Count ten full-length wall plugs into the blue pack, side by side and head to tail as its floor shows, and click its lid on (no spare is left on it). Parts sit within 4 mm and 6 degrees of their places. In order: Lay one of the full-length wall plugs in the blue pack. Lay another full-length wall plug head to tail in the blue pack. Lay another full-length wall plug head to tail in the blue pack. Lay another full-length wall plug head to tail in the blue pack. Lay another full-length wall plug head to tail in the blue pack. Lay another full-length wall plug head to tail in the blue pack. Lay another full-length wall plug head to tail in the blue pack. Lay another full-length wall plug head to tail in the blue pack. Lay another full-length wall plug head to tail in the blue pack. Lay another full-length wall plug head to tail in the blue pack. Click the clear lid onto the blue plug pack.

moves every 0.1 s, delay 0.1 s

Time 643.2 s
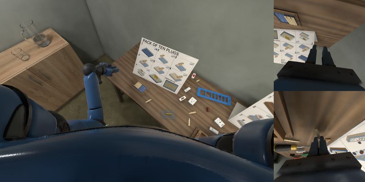C564 R671687245556582485526500597008e560650241 L465659373549567555426499567022e448649267

R467477530
R463484533
R462490534
R461493534
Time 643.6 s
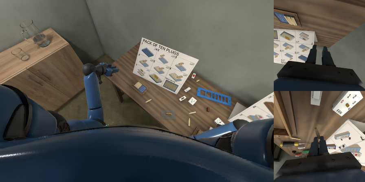C564 R657677258556582485526500597008e553650239 L465659373549567555426499567022e448649267

R460494533
R459495532
R459497532
R459498532501499500500
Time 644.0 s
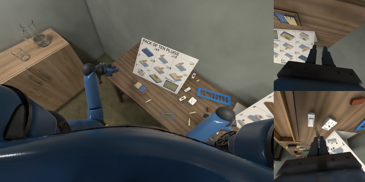C564 R640674272556581485526500596008e548650233 L465659373549567555426499567022e448649267

R459498530501494501500
R460499529500489501500
R462499529500485500500
R462499528500482500500
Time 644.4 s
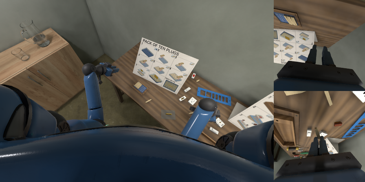C564 R622673286557582490518500598008e549649226 L465659373549567555426499567022e448649267

R462500528500481501500
R461501528501482501500
R461501528501482501500
R461501527500481501500
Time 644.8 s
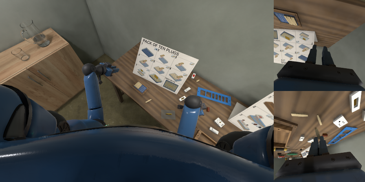C564 R605673298558581505491500600008e553648221 L465659373549567555426499567022e448649267

R460501527500481501500
R459501527500481500500
R459501527500481500500
R459501527500481501500
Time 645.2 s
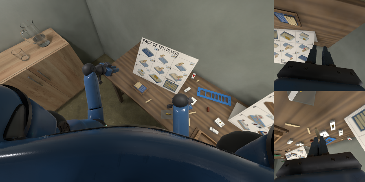C564 R587673309554582521464500593008e558648221 L465659373549567555426499567022e448649267

R459501526500481501500
R458502526500481501500
R458503526500482501500
R457502526500483500500
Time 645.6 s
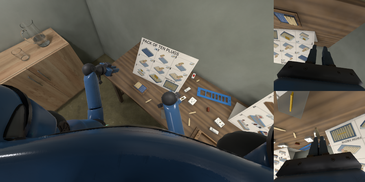C564 R569673321546582535439500579008e561649226 L465659373549567555426499567022e448649267

R456503525500488500500
R455504525500494501500
R455504526
R454504526
